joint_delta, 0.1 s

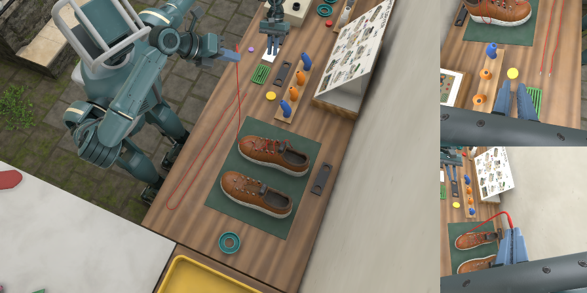R joints 140 21 -82 90 -77 70 -22, 424 52 605, 64 52 -57, 67 -1 74, 2. L joints 105 88 -104 90 -57 76 -96, 424 436 205, 22 -54 -81, -97 0 -26, 13. Torso joints 401. Base. Camera 676 -530 1392, -20 38 -90, 90 43 -2

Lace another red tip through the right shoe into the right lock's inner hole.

R500502500502500500501498 L500500500501500500501500 B500500500
